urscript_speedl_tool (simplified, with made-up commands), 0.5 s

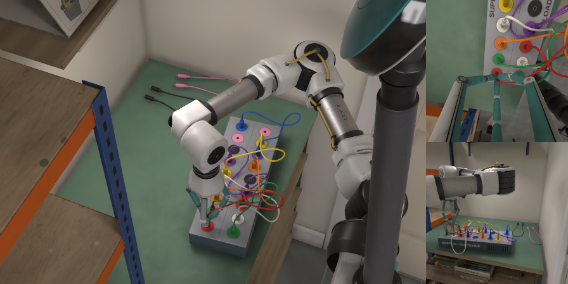R -22 1382 834, 0 100 0, 77 0 -63, 2, tips 0 -7 199, 6 4 199, -6 3 199. Base. Camera 1486, -1 79 61, 100 1 0

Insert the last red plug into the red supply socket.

speedl(in_tool([-0.002, -0.002, 0.038, 0.00, 0.00, 0.00]), a=5)
rq_move(250)
set_thumb([0.000, 0.006, -0.002])
set_index([-0.008, -0.004, -0.004])
set_middle([0.008, -0.005, -0.003])
set_base([0.000, 0.000, 0.000])
